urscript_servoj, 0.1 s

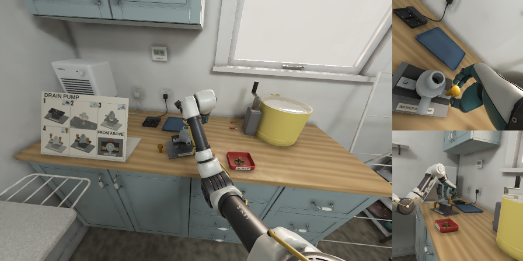R joints 57 16 89 -3 -106 19, 606 -383 124, 0 0 -100, 87 -50 0, 30, tips 13 23 125, 24 69 125, 6 68 125, -9 41 58, -21 40 53. Torso joints 267. Base. Head -32 28. Camera 121 -52 504, 69 -46 -55, -53 -85 5
servoj([0.9939, 0.2761, 1.5455, -0.0455, -1.8450, 0.3303])
rq_move(174)
set_thumb([0.013, 0.023, 0.125])
set_index([0.024, 0.069, 0.125])
set_middle([0.006, 0.068, 0.125])
set_ring([-0.009, 0.041, 0.058])
set_little([-0.021, 0.040, 0.053])
set_torso([0.267])
set_base([0.000, 0.000, 0.0000])
set_head([-0.5567, 0.4942])

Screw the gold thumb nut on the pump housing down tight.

servoj([0.9749, 0.4381, 1.5831, 0.4445, -1.8060, -0.0036])
rq_move(202)
set_thumb([0.015, 0.031, 0.125])
set_index([0.024, 0.065, 0.125])
set_middle([0.006, 0.064, 0.125])
set_ring([-0.010, 0.040, 0.066])
set_little([-0.021, 0.039, 0.059])
set_base([0.000, 0.000, -0.0002])
